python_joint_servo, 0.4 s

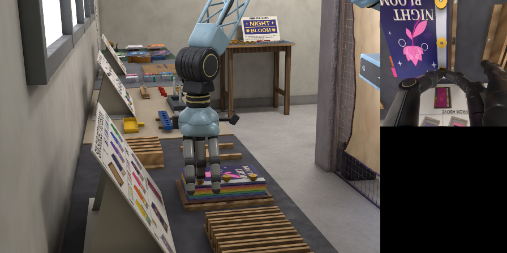R joints -18 54 22 91 -28 40 -47, 671 406 87, 0 0 -100, -18 98 0, 0, tips 0 -12 173, 30 95 176, 0 10 175, -30 95 176. Torso joints 589. Camera 561 1594 526, 11 -96 -26, -99 -10 -2
arm.servo_j([-0.322, 0.945, 0.389, 1.585, -0.490, 0.706, -0.812])
arm.gripper.move(0.000)
arm.move_thumb(0.000, -0.012, 0.173)
arm.move_index(0.030, 0.095, 0.176)
arm.move_middle(0.000, 0.010, 0.175)
arm.move_ring(-0.030, 0.095, 0.176)
torso.move(0.589)

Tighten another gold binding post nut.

arm.servo_j([-0.457, 0.918, 0.187, 1.587, -0.243, 0.658, -0.137])
arm.move_thumb(0.000, 0.001, 0.167)
arm.move_middle(0.000, -0.013, 0.163)
arm.move_ring(-0.030, 0.094, 0.176)
